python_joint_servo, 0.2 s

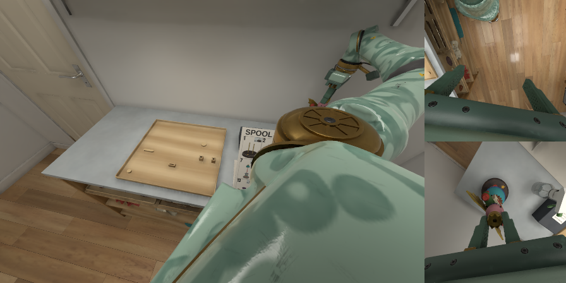R joints 87 121 -85 55 -122 111 93, 5 -799 266, -1 0 -100, 25 97 0, 25. L joints 136 61 -109 125 153 -115 99, 349 264 376, 0 0 -100, 0 100 0, 110. Torso joints 386. Base. Head -55 48. Camera 95 -64 602, 38 -55 -74, -82 -57 0
right.servo_j([1.514, 2.112, -1.487, 0.953, -2.122, 1.933, 1.615])
right.gripper.move(0.025)
left.servo_j([2.373, 1.070, -1.907, 2.180, 2.678, -2.001, 1.729])
left.gripper.move(0.110)
torso.move(0.386)
base.move(0.000, 0.000, 0.000)
head.move(-0.959, 0.839)

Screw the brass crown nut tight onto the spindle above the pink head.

right.servo_j([1.523, 2.113, -1.486, 0.957, -2.135, 1.939, 1.763])
right.gripper.move(0.000)
